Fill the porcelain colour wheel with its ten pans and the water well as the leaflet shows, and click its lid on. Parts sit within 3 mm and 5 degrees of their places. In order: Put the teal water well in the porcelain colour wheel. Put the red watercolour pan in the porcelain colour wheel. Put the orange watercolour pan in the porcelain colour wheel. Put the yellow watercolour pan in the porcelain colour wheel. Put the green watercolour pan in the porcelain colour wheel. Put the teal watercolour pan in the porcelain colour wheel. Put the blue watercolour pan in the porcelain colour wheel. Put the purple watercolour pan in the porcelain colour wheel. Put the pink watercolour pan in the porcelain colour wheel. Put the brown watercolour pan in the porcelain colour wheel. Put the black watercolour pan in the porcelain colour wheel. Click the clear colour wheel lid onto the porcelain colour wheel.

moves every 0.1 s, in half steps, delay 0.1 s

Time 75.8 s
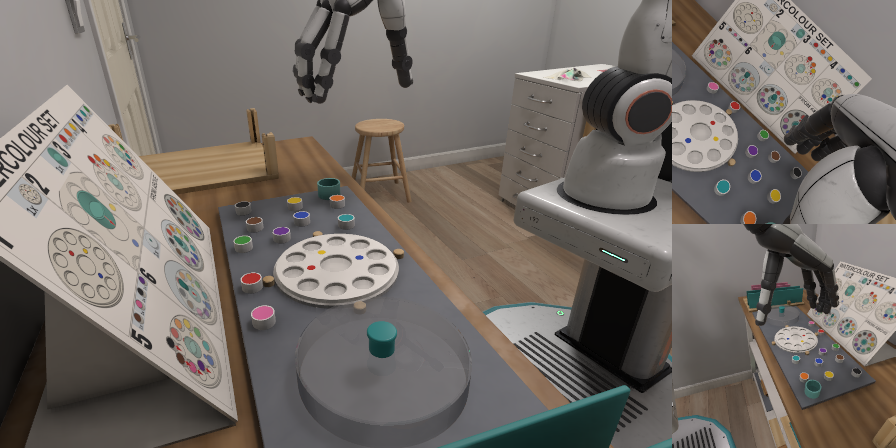C526 R509527433500600501414500450136t521485675i530648677m506649678r482650673l460647646e638456455

hold
Ri499500500m500498500
Ri497500500m500473498r500485502l500497502
Ri494500500m501437479r501441491l502469509
Ri493500499m502424446r502417458l509424494
Rm503448440r503433425l510416454
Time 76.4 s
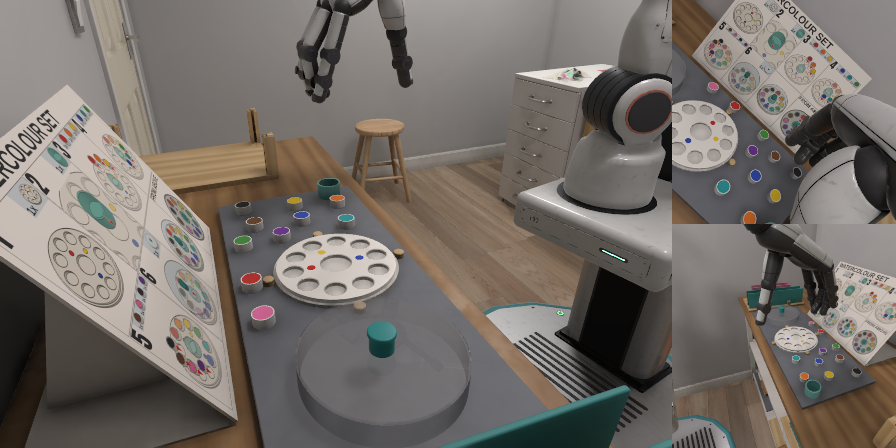C526 R509527433500600501414500450125t521485675i526648677m506614673r482623674l461636651e638456455

Rm502480460r502472437l506449436
R500500500r501496469l501488453
Rm500499491r501500493l500502480
Ri500501500r500500497l501502492
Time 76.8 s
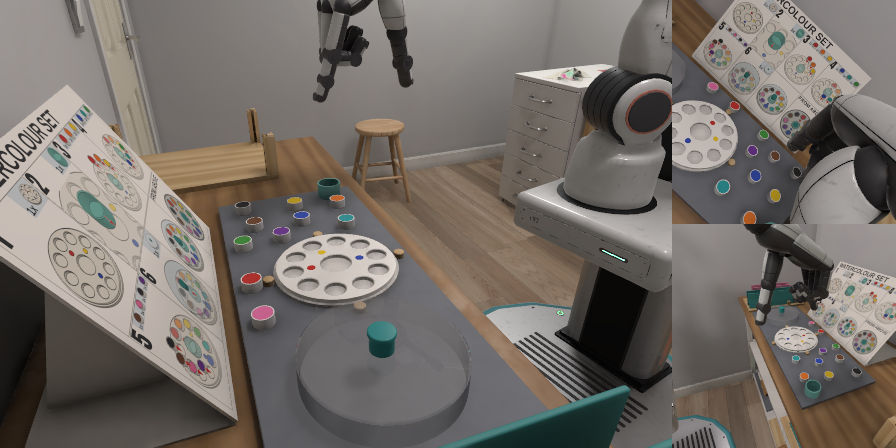C526 R510527433500600501414500450097t521484675i522643678m509562612r485557597l469554592e638456455

R500504504t500506501i500496500r500500498
R495512508t500511501i500490500
R491524513t500514501i500488500
R486534519t500513500i500489500
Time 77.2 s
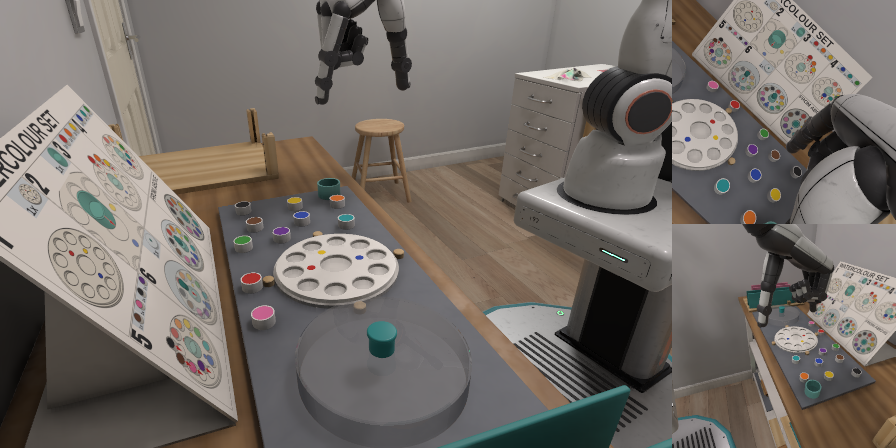C526 R509529433500600501414500450087t522491676i522637678m509561606r486557594l470556585e637456455

R482540520t500512500i500488500
R482540522t500512500i500488500
R484538523t500512500i500489500
R484540525500500500500t500511500i500495500
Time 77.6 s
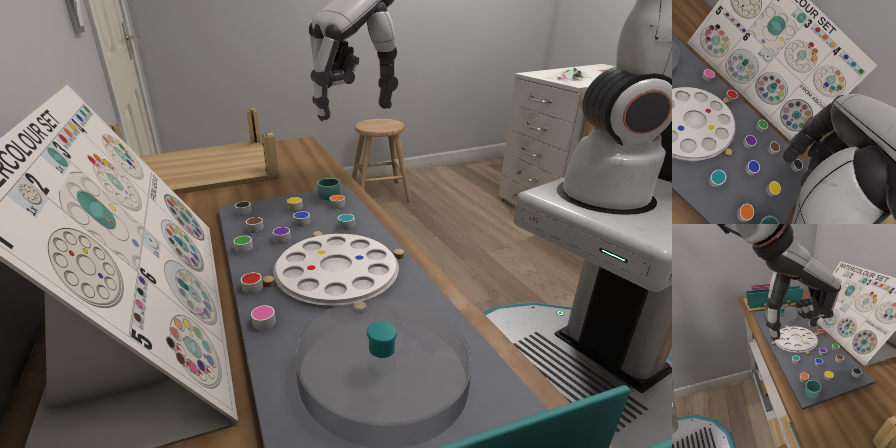C526 R505537437501600500414501449062t522508677i522621678m509561606r486557594l470556585e632456455

R482538522t500509500i500495500
R482540522t500503500
R484540523t500499500i499500500
R484540523t500506499i500493499m500500498r500500498l500500499
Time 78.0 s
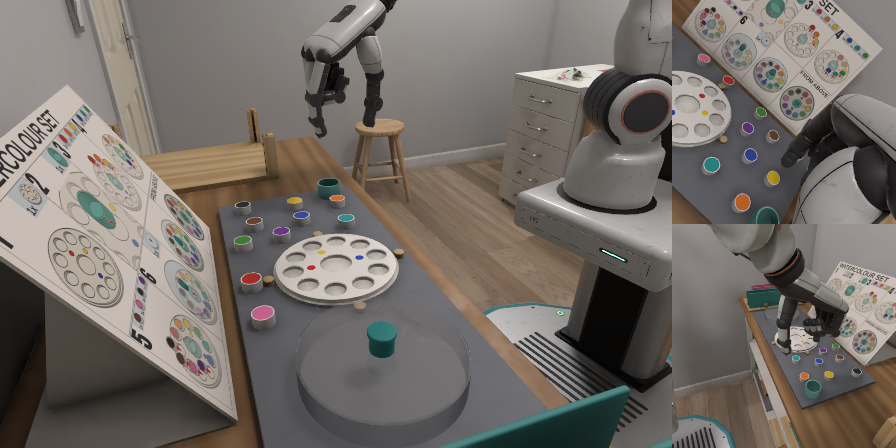C526 R502544442501600500414501449047t522519677i522614678m509561606r486557594l470556585e625456455

R482538522t500502500i500499500m500500499r500501500l500499500
R482538522t500506500i500494500m500500499r500500499l500500499
R484540523t500498500i500503500m500500501r500500501l501500500
R484540523
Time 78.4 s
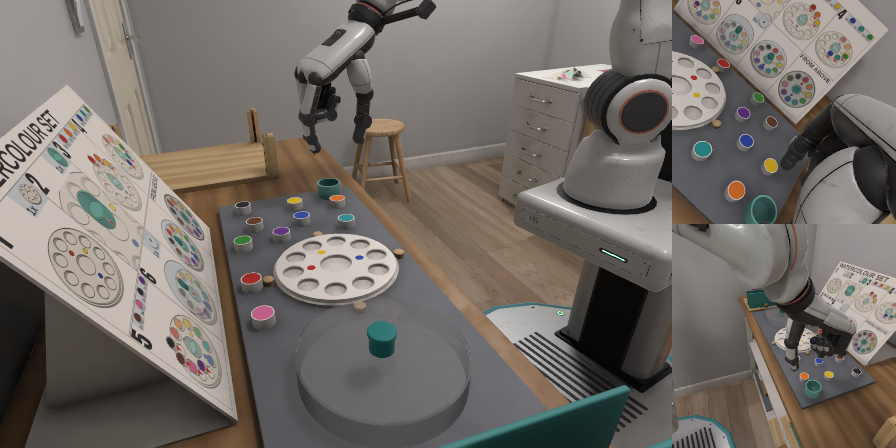C526 R497554447501600500414501449042t522522676i522610678m509561605r486557593l469555584e618456456

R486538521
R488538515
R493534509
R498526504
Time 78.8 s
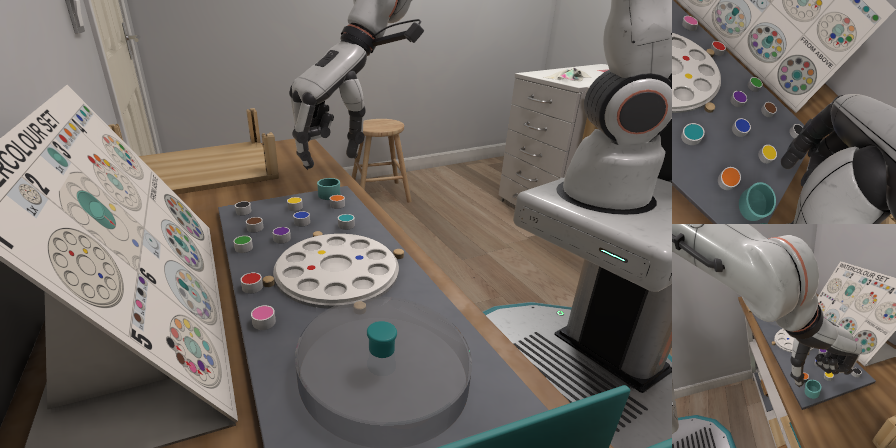C526 R494563451501600500414501449045t522520676i522613678m509561606r486557594l470555584e612457457

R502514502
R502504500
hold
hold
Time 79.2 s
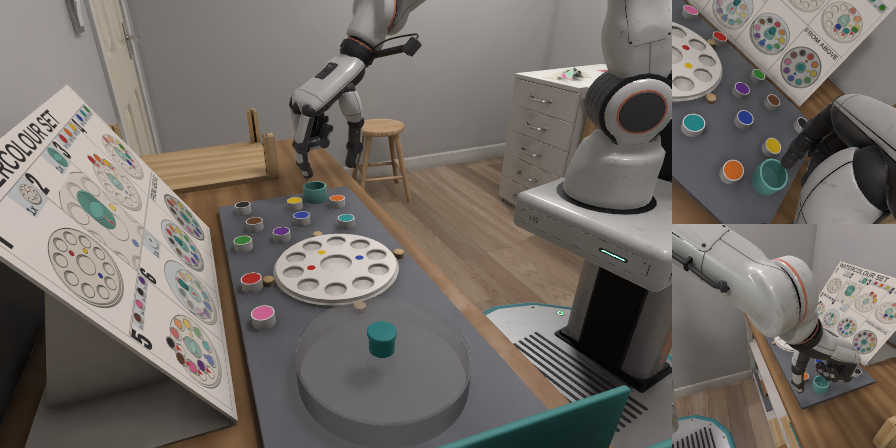C526 R494567452501600500414501449045t522520676i522613678m509561606r486557594l470555584e610457458

hold
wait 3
R495492493500510500500
R485488488500520500500
R479494484500528500500
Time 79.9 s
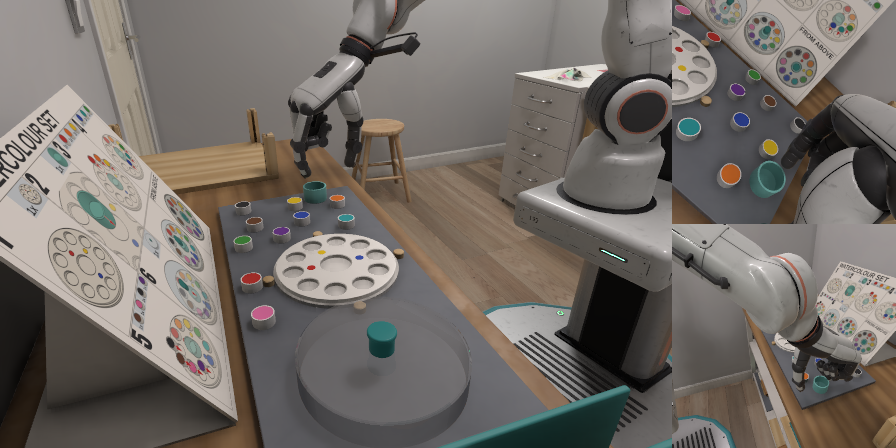C526 R493566451501600500412501452045t522520676i522613678m509561606r486557594l470555584e610457458

R476502482502534500500
R474504479502534500500
R479510484500524502500
R493518493500510502500
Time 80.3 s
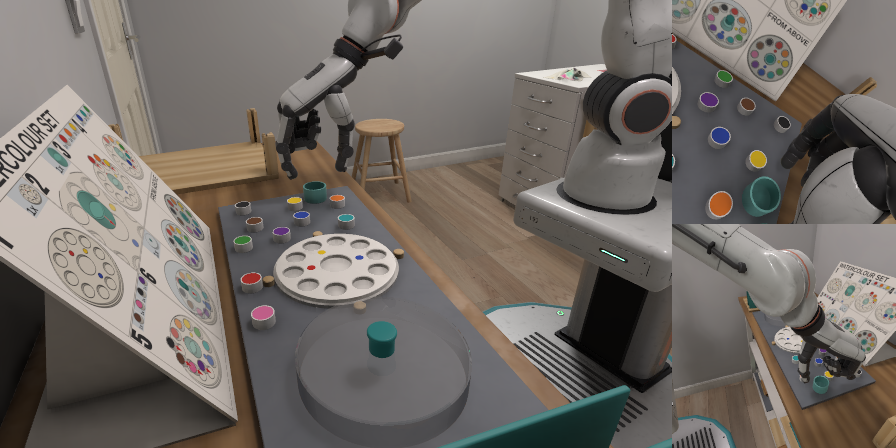C526 R488566448502600500404502473045t522520676i522613678m509561606r486557594l470555584e609457456

R500516498
hold
hold
R502502502t500503500i500499500
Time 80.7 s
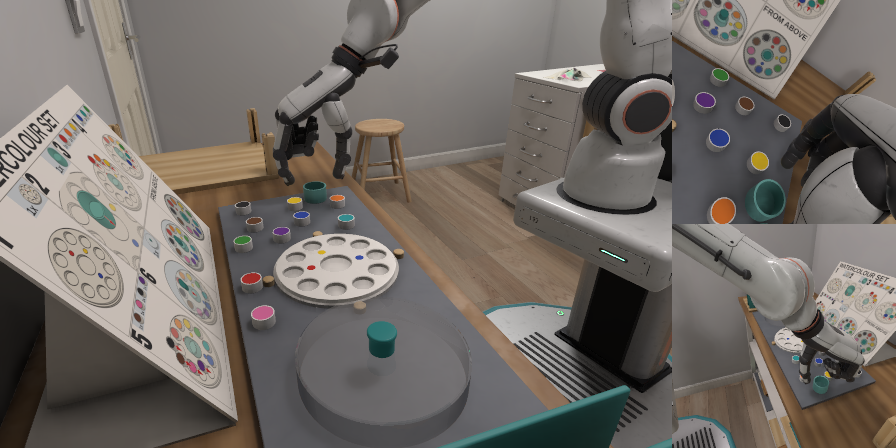C526 R486569447501600500402501478045t522520676i522613678m509561606r486557594l470555584e608458456

R502508502t500506500i500495500
R502514500
R502518500t500505500i500495500
R502518500t500504500i500496500
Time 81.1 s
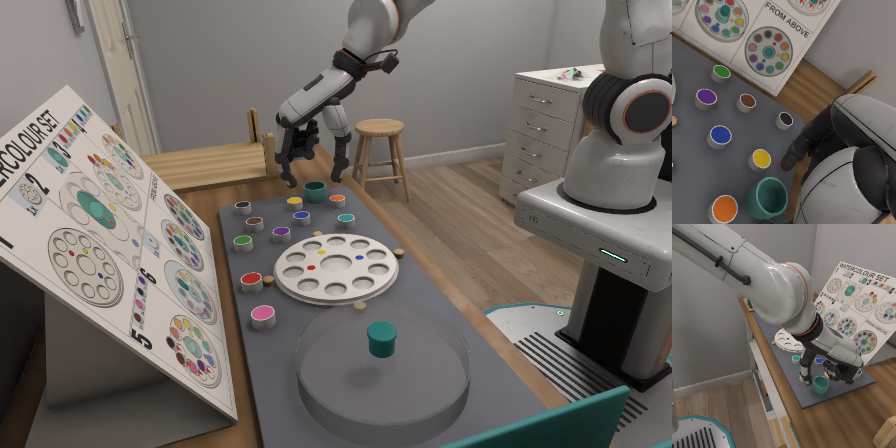C526 R486571447501600500403501478038t522526676i522608678m509561606r486557594l470555584e607458456

R502516500i500496500
R502510500t500503500i500496500
Rt500504500i500496500
R502500500i500496500
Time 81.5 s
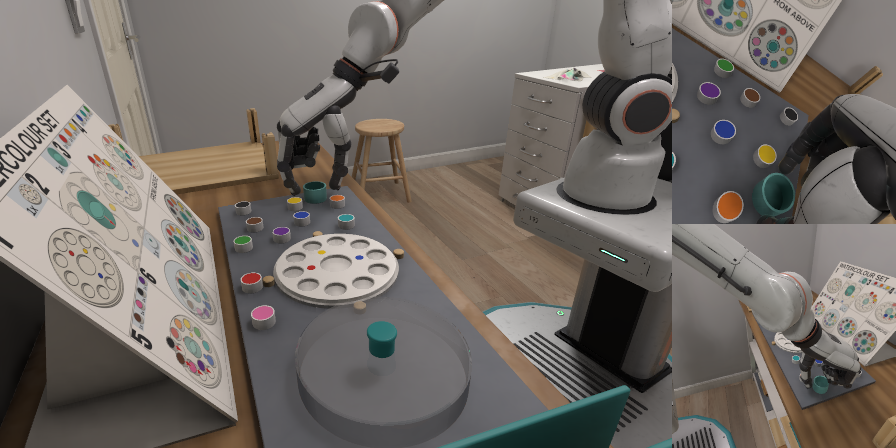C526 R486574447501600500403501478031t522530676i522604678m509561605r486557594l470555584e606458456

Rt500503500i500496500
Rt500503500i499496500
Rt500503500i499496500
Rt500503500i500496500
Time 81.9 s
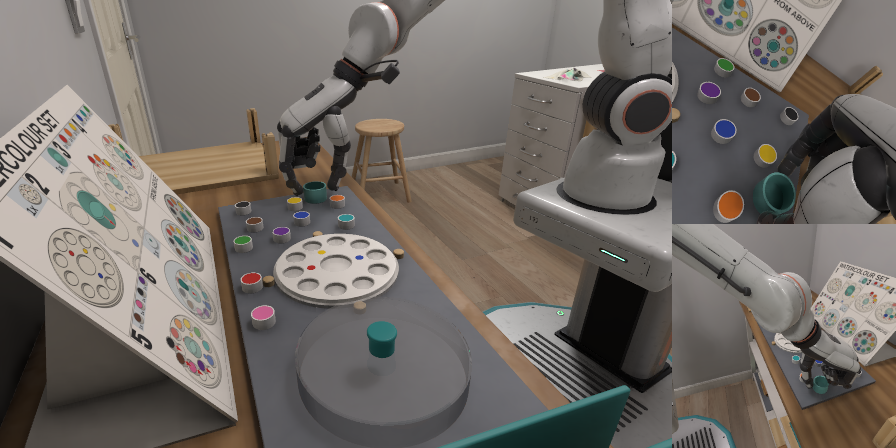C526 R487575447501600500403501478025t522534676i522599678m509561605r486557594l470555584e606458456

Rt500503500i500495500
R500496500t500499500i500499500
R500482500t500503499i500496499m500500499r500500499
R503466492t501508499i501491498m500500496r500500496l500500497
R507454469500492500500t501512498i501488497m500500495l501500496
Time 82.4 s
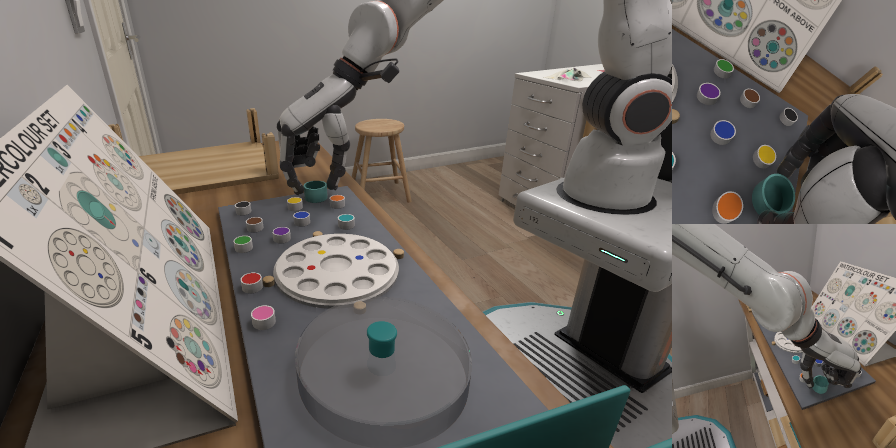C526 R486573447501600500403501478023t522534676i522597678m509561605r486557593l470555584e606458456

R512454441502482500500m500500495r500500496l501501496
R516470415502474500500t501513497i501489497m500500495r500500496l501501496
R520486397500470500500i501489498m500500496r500501496
R523498392498468500500m500500496r500501496l500501497
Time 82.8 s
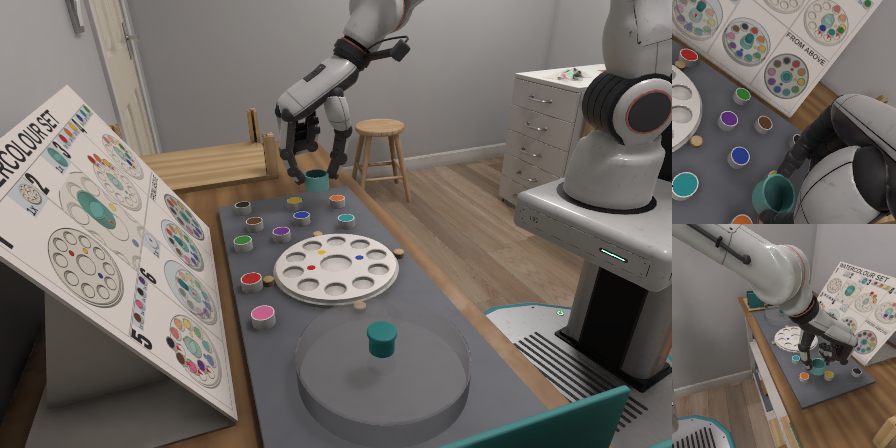C526 R488565435500600501406501467021t522536676i522595678m509562599r486557588l470556579e611457454

R521500393498468500500m500500496r500501496l500501497
R521500393498468500500t501511498m500500496r500501496l500501497
R521500392496468498500i502487497m500500496r500501496l500501497
R521500393496468500500
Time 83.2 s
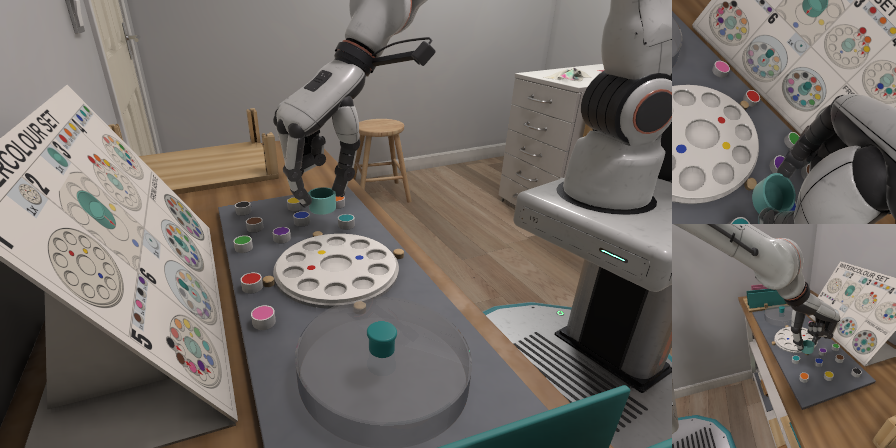C526 R492565415500600502415501448021t522537676i521596678m509562594r486558583l470558576e609457451

R520504397496470500500m500502498r499502498l500501498
R519514413496476500500
R514524435496480500500
R508524463i501488497m500501499r500502499
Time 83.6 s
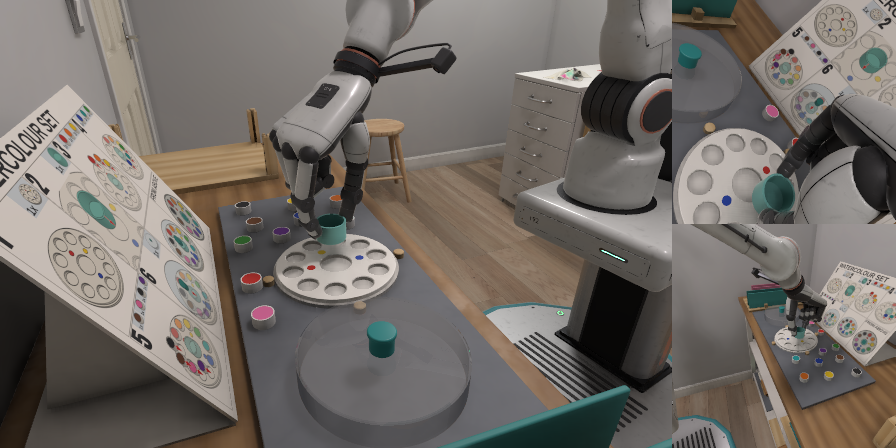C526 R496565393500600502429501430022t522536676i522596678m509563590r486559580l469559573e604459447

R503520488496496500500
hold
R500502502
hold
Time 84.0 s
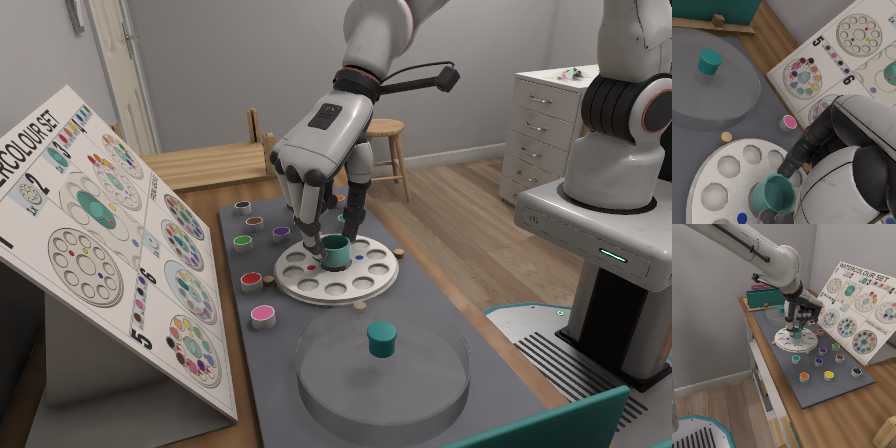C526 R497570386500600501434501425022t522536676i521595678m509564589r486561579l469559572e601460446

hold
R504504502
R506508503
R504512502
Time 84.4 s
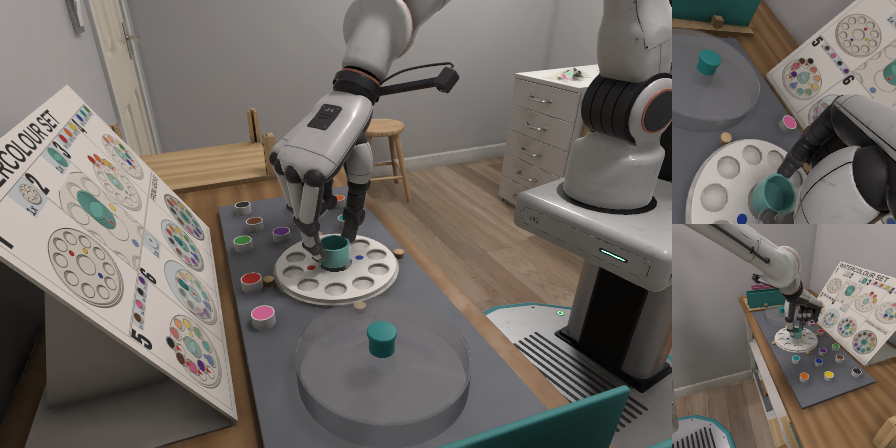C526 R497571386500600501434500425022t522536676i521595678m509564589r486561579l469559572e601460446

R502512502
R502508502
hold
hold
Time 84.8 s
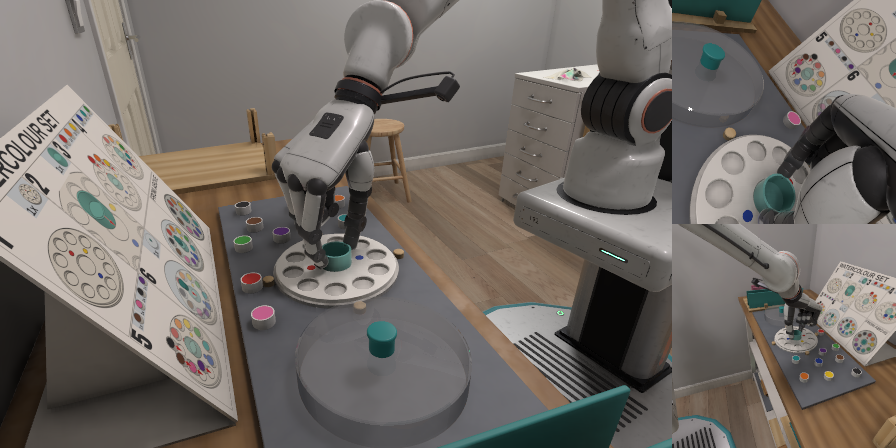C526 R498573386500600500434500425022t522536676i521595678m509564589r486561579l469559572e600460445

R502498500500494500500t500506499i501494499
R502498500500490500500t500499500i500499500
Ri500501500
Rt500498500i500501500
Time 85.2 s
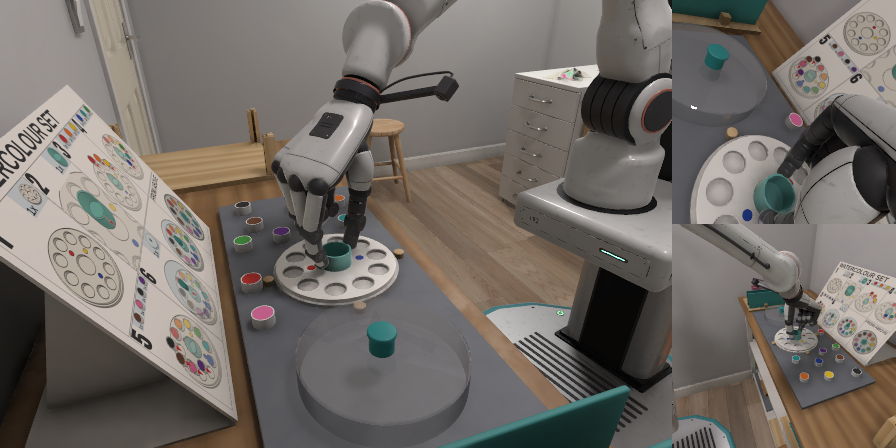C526 R498573386500600501437501422023t521535676i521596678m509564589r486561579l469559572e600460445

Rt500498500i500502500
Rt500497500i500502500
Rt500496500i500505500m500498506r500498505l501498504
Rt500497500m500497510l500498505
Rm500498511r500497509l501498508
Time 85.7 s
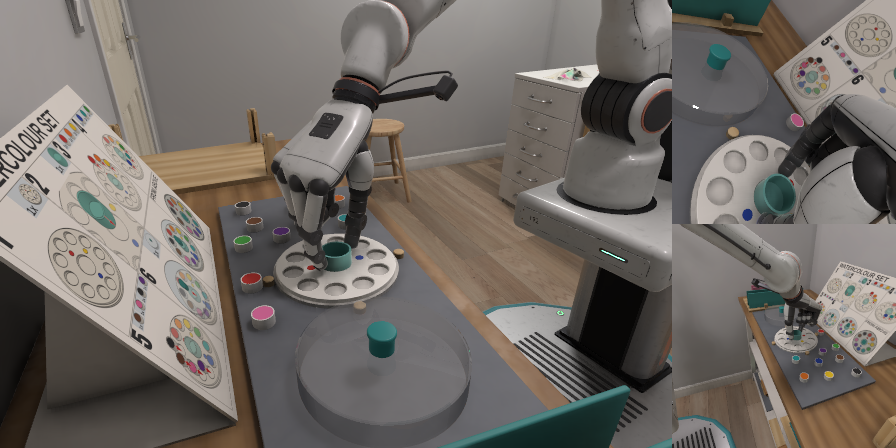C526 R498573386500600501437501422029t521531676i521600678m509563591r486560581l469558573e600460445

R502498502m500500509r500498507l501499506
Rm500501505r500500505l500500504
Rm500500503r500500503l500500502
Rm500500502r500500503l500500502
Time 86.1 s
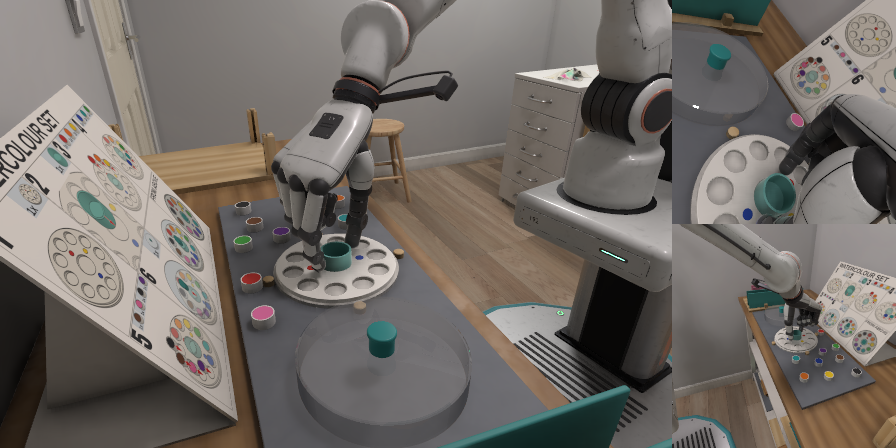C526 R498573386500600501437501422031t521530676i521603678m509562603r486558590l469556581e600460445

hold
R500488502500498500500r500500502l501500502
R498470502l501499501
R482452496500492500500l501499501
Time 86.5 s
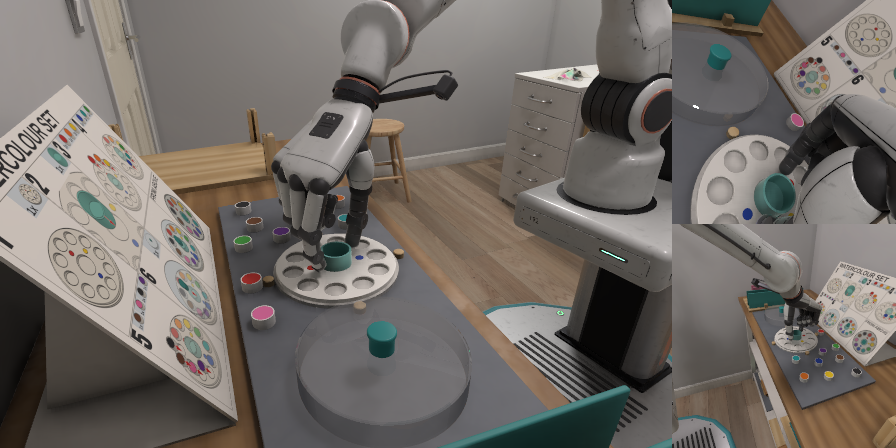C526 R498573386500600501437501422031t521530676i521603678m509561605r486558593l469556583e600460445

R459442486500482500500
R432452477500472500500
R412474471500462500500
R407508469500460498500
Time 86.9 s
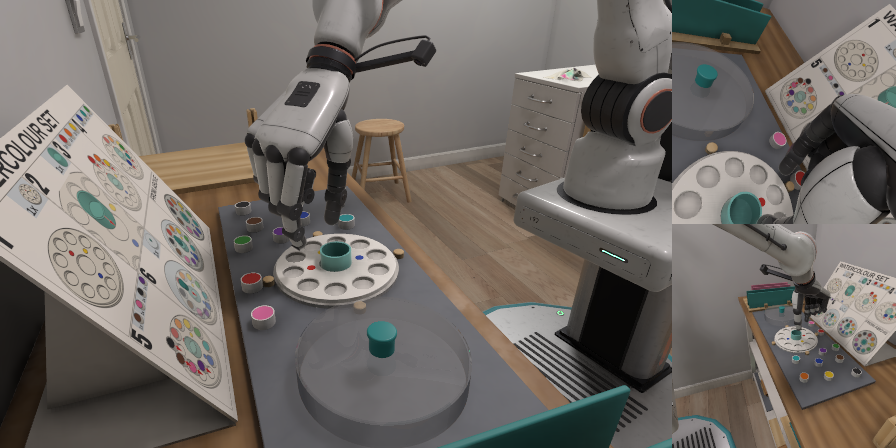C526 R492563384500600501445501416031t521530676i521603678m509561605r486557594l470555585e594463444

R413542469498464498500
R434554477498472500500
R463550488498484502500
R488530497
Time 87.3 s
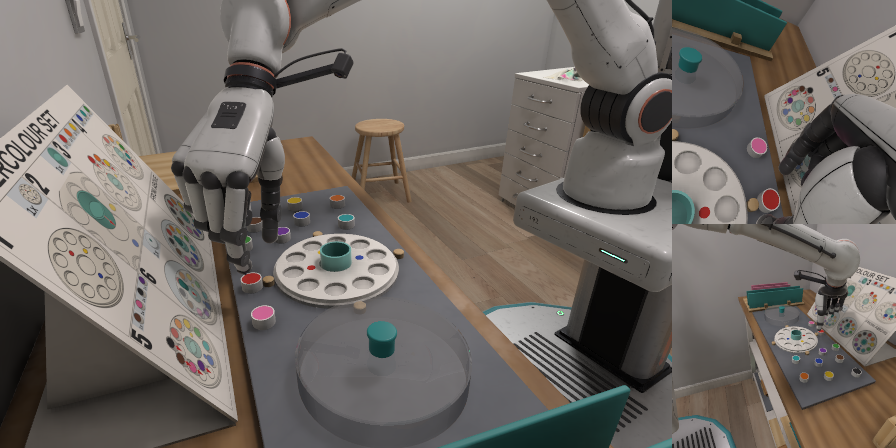C526 R471568377502600502472503404031t521530676i521603678m509561605r486557594l470555585e570478438

hold
R502502500498500502500
hold
hold
